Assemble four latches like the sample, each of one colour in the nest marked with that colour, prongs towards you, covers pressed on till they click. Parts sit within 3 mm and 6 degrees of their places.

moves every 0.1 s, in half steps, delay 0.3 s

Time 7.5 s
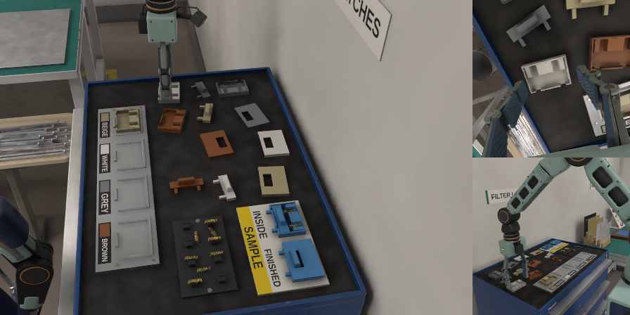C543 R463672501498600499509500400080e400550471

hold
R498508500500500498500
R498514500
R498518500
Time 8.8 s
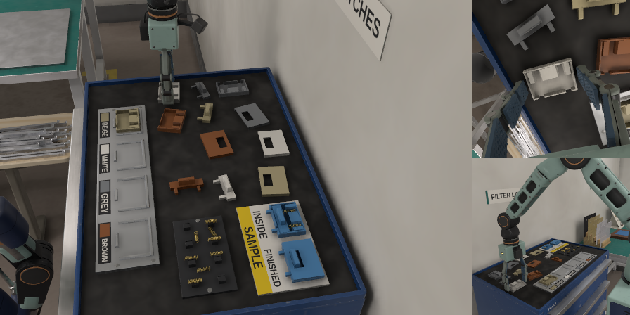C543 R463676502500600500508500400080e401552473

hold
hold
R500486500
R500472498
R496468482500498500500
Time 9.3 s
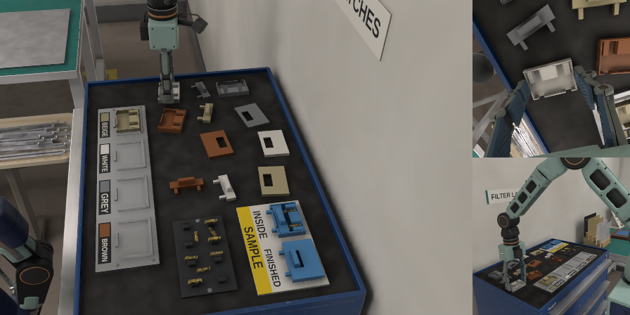C543 R463676502500600500508500400071e401552473

R492472463
R485482437500496500500
R479492420
R476498408500496500500
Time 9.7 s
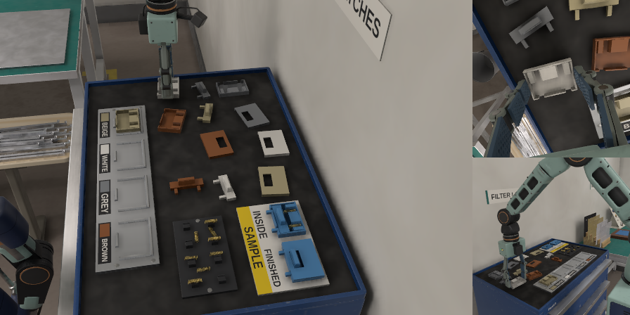C543 R463671501500600500509500400071e399549471

R476500408500496502500
R476500410498496502500
R476500410498496500500
R476500410498494500500
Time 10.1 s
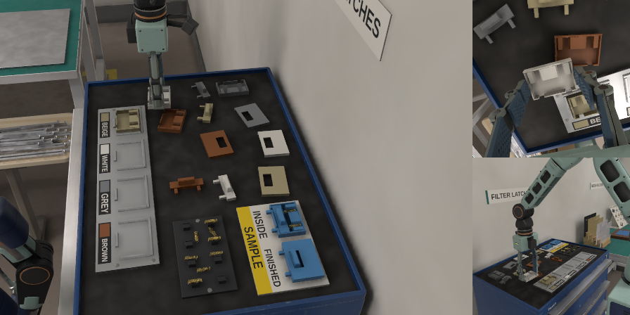C543 R459669484500600500511500401071e395543462

R476500410
R476500412500496502500
R479500420500496500500
R483504435498496500500
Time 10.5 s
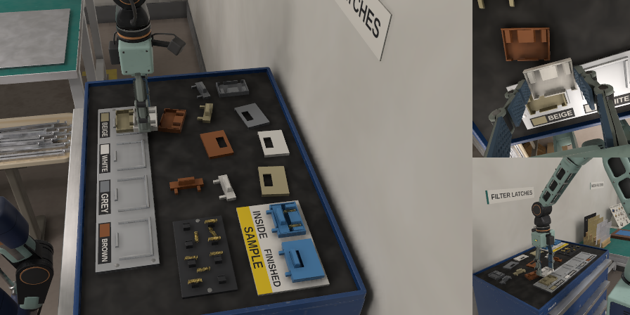C543 R454669465500600500515500401071e391539452

R487506457
R496504478
R499500492
hold
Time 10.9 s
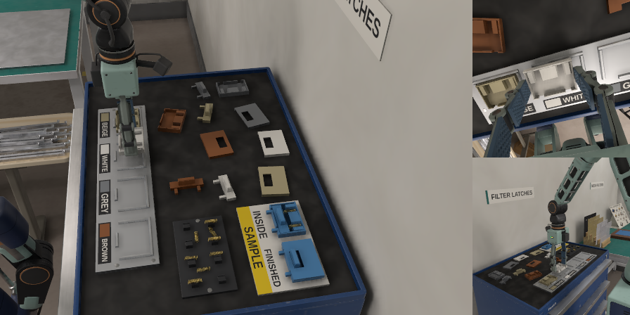C543 R449669447500600501518501402071e388536445

hold
R500510502
R500520500
R500520500
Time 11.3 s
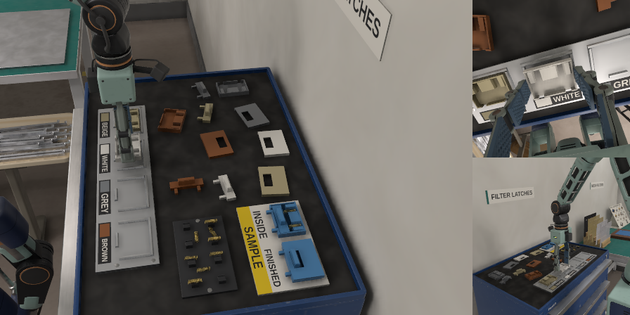C543 R448670444500600500518500402071e388536444

R500514500
R500508500502498500500
R500504500502498500509
R500502500500500500500
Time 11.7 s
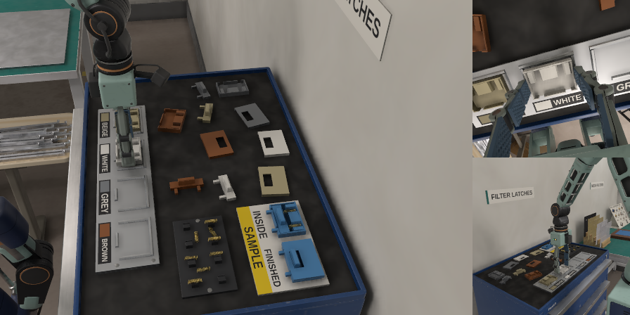C543 R448673444499600500518500402071e391537445

R500500502
hold
hold
hold
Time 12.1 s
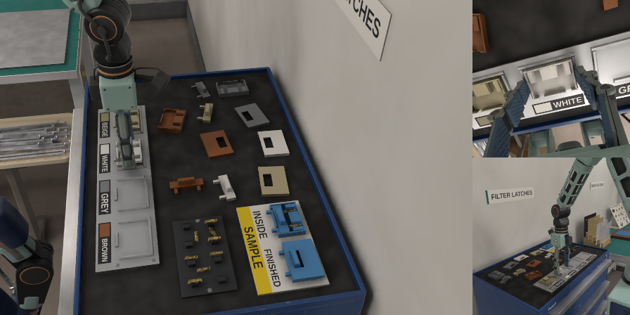C543 R448674444499600500519500402079e392538445

R500484500
R502472502500500500480
R514476517
R528488533
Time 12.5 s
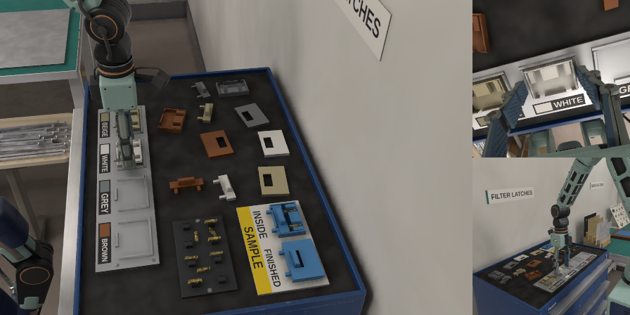C543 R448674445499600500519500402080e392538445

R548496557
R565494578
R570494585500498500500
R572496585e541534548
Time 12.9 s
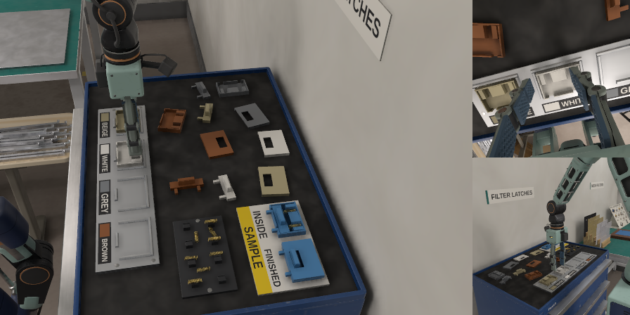C543 R453669450499600500519500402060e390537446

R572498585
R570498585
R572500587
R572504585
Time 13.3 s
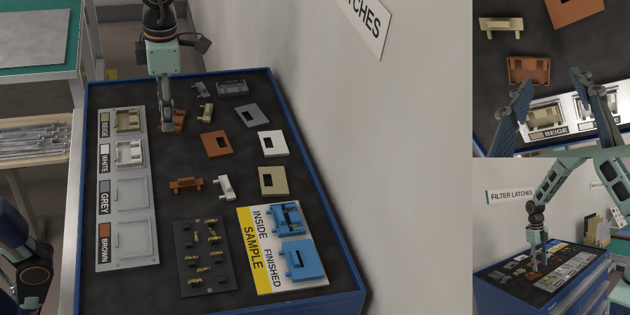C543 R468668468499600500520500402060e399544455

R572506587502498498500
R570506585
R567506581
R564508576
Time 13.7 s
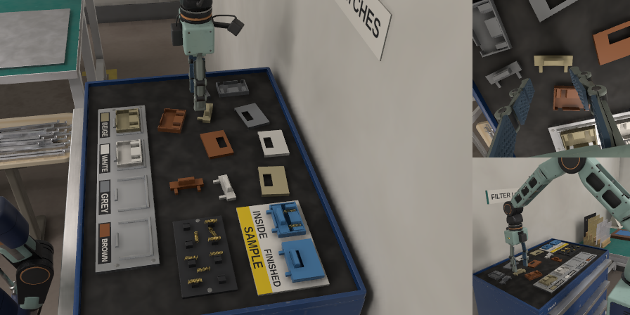C543 R483669487499600499520500402060e410554465

R553510561502498498500
R537510542
R518504518
R507500505
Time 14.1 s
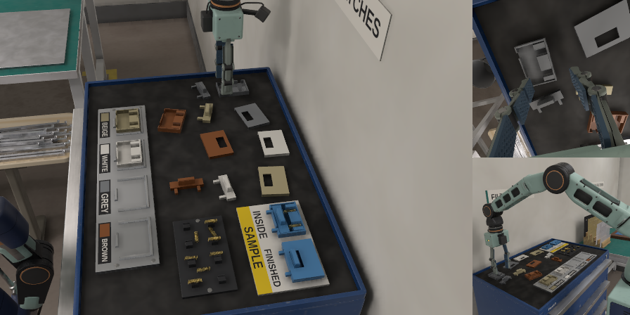C543 R497670504499600500521500402060e420569473

hold
R500500500500500500500
R500500500
hold
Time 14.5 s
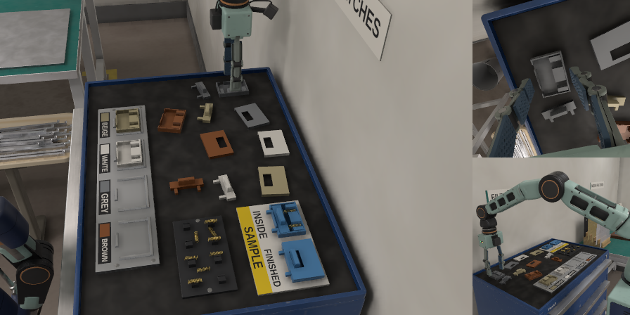C543 R501671508499600500521500402060e424576475

hold
R500508498
R500518498
R500520500
R502516502
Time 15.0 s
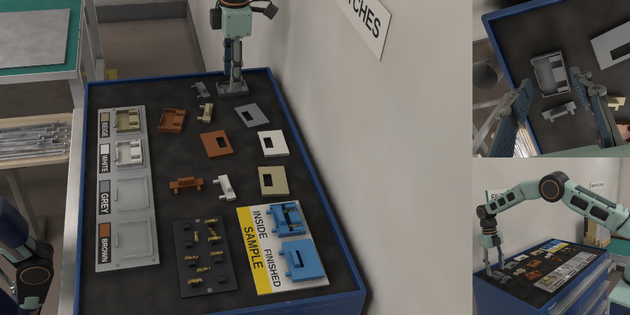C543 R501671508499600500521500402060e424576475

R500510500
R500506500
hold
hold
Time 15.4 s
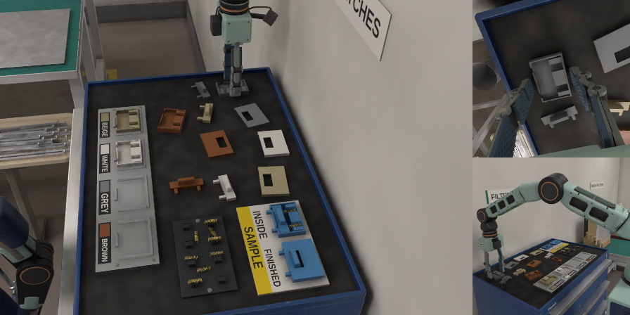C543 R501675508499600500521500402060e424577476

R500500500500500500486
hold
hold
hold
hold
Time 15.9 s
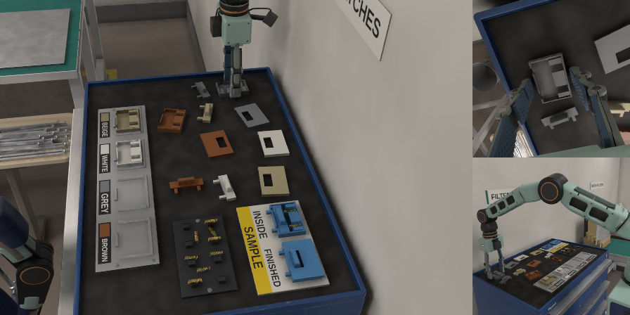C543 R501676508499600500521500402060e425578476

hold
R500484500
R500466496500498500500
R492464485500490500500
R485474469500480500500
